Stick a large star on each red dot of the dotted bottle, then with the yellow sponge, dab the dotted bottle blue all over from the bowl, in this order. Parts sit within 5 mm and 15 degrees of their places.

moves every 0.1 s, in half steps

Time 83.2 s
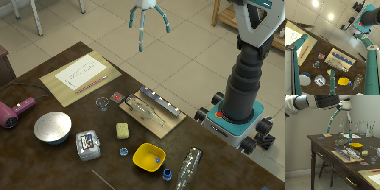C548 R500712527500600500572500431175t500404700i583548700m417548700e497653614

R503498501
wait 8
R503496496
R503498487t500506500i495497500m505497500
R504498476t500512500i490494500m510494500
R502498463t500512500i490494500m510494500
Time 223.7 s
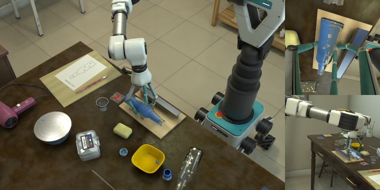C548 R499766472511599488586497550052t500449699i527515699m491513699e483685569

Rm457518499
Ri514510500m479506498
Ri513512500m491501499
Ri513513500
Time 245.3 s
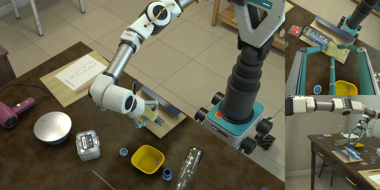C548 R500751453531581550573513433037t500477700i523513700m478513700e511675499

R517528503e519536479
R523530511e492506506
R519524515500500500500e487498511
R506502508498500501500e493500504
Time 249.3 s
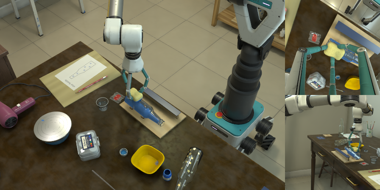C548 R485752480496600497569500428037t500477700i522513700m478513700e485652567

R503480501
R504468503
hold
R503484501
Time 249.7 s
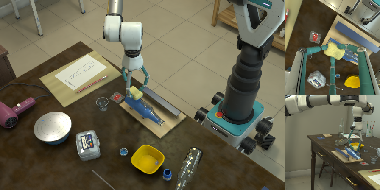C548 R485749480496600496569500428037t500477700i523513700m478513700e485651569

hold
hold
hold
R523494479
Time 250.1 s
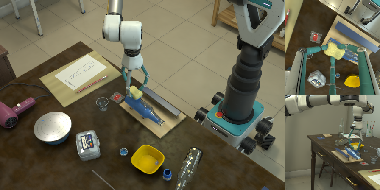C548 R485748480496600497569500428037t500477700i523513700m478513700e485651569

R545492460e506488454
R561496443
R560502441
R542518459
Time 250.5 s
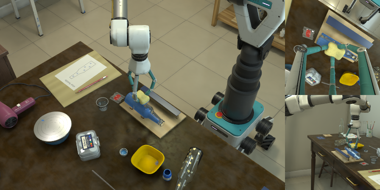C548 R493748472496600497569500428037t500477700i523513700m478513700e486649559

R521532479
R506528495
R502510499
R503486501501500497500
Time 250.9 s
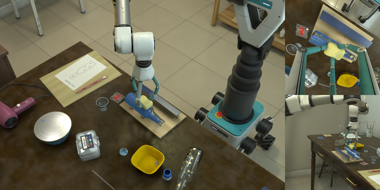C548 R495752469496600497569500428037t500477700i523513700m478513700e486650555

R504470496504500498500
R525468474506500504500
R551476450511500508500
R569492432513500513500
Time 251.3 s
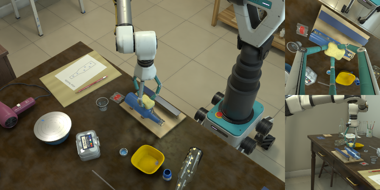C548 R498748466495600500569503428037t500477700i523513700m478513700e488648549

R573508430513502513500e540488379
R551530450510502511500e531502411
R526544476e513520451
R506538495e501520484
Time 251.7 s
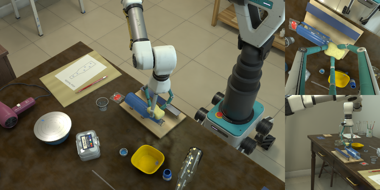C548 R507752457489599507568513428037t500477700i523513700m478513700e493647532

R501518502498500501500
R505482506494498505500
R513458512487498511500
R518456518480500519500
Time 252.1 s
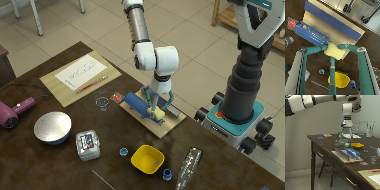C548 R507752457486599504568512428037t500477700i523513700m478513700e493646533

R521468521477500525500
R523486524474500529500
R528500520475498526500e485520523
R542508508480492519500e457608526
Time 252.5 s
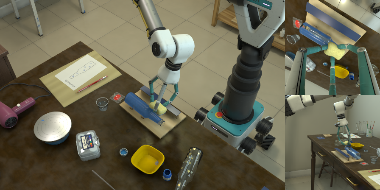C548 R510748460471595489566512426037t500477700i523513700m478513700e493640538

R538510501486492512500e445682529
R508502503489500510500e453714541
R483494515490508512500e472680547
R480494519490510512500e487612538
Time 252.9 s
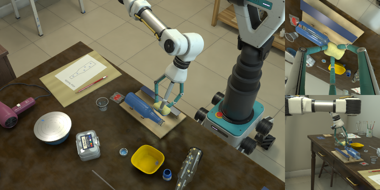C548 R513749460465592482567511426037t500477700i523513700m478513700e485672544

R493498513492506511500
R506502508490502512500e500528509
R514508511487500518500e503570514
R516512514479498524500e510614524
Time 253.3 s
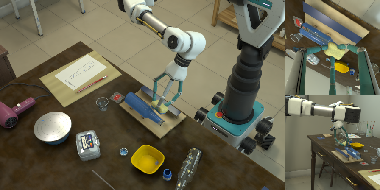C548 R512749462458588477564511424037t500477700i523513700m478513700e485681547

R515520517474500529500e515632530
R509524513473502527500e519618533
R497532499481502521500e516582528
R486538485
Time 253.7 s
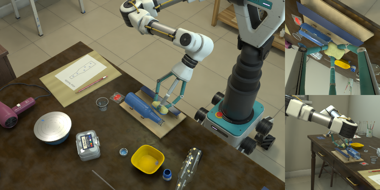C548 R512753463446577465563509423037t500477700i523513700m478513700e488701551

R485530483
R496512491
R511486508
R518468522497498499500
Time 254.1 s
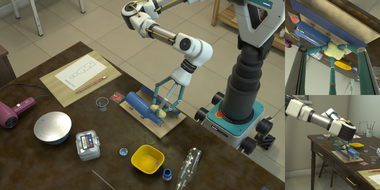C548 R510756462444575465562510422037t500477700i522513700m478513700e489704551

R499466543496494496500
R472474561492492493500
R447488569491488491500e479460660
R439500566491488491500e490456668
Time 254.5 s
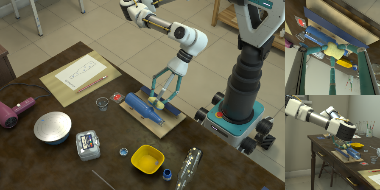C548 R507752470448575459566505425037t500477700i523513700m478513700e486700567

R449512537
R466520508496496496500
R485520492
R496508493
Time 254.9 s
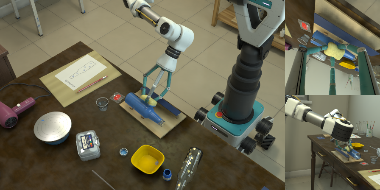C548 R500755474453576455569500427037t500477700i522513700m478513700e486696581

R509490504
R512476514
R495474534
R471480550
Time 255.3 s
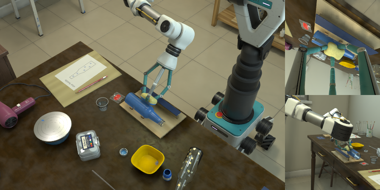C548 R501752476452576455569500427037t500477700i523513700m478513700e486695583

R453492559
R445502556
R453514532
R467524505
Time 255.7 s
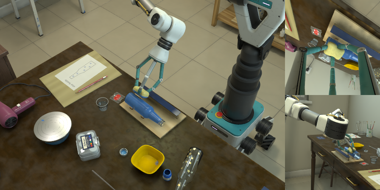C548 R492753486453576455569500427037t500477700i523513700m478513700e489690599

R482520491
R496508493
R509488504e499488507
R517476512
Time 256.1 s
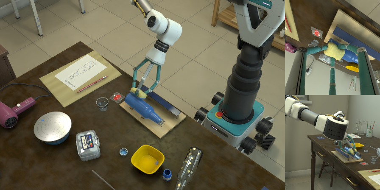C548 R490755485453576455569500427037t500477700i522513700m478513700e489691599

R515478513
hold
hold
hold
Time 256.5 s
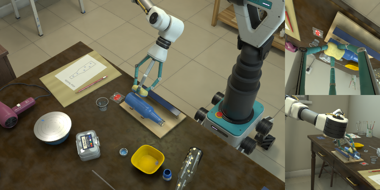C548 R492752487453576455569500427037t500477700i523513700m478513700e489689600

R500490491503504496500
R496484482506510490500
R488474468509516482500
R485468456511522477500
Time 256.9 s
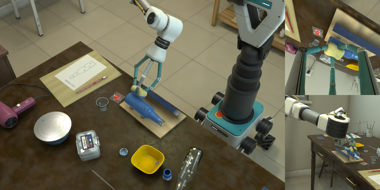C548 R490750484454579459565498424037t500477700i523513700m478513700e488689595

R483462453513526473500
R482462451513526473500
R484468459513522476500
R489474470509518482500
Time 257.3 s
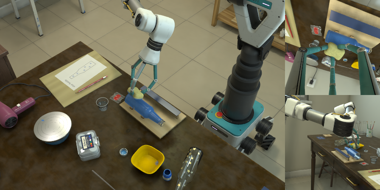C548 R487745477463588472552495415037t500477700i523513700m478513700e485690581

R496484484
R501490493
hold
R502496499500500500500
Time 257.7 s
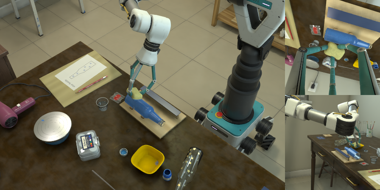C548 R487744475466591476548495413037t500477700i523513700m478513700e484689576

hold
R503498501
hold
hold
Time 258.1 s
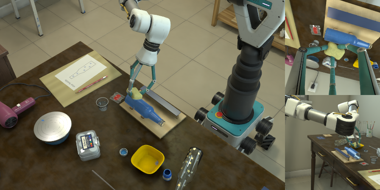C548 R487744475466591476548495413037t500477700i523513700m478513700e484689576

hold
hold
hold
R501498493501504497500
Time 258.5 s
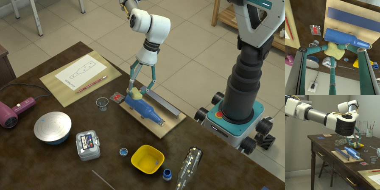C548 R487744475466591476548495413037t500477700i523513700m478513700e484689577

R496498482503508492500
R486500462506514486500e499498453
R477500445510520479500
R471500432513524476500
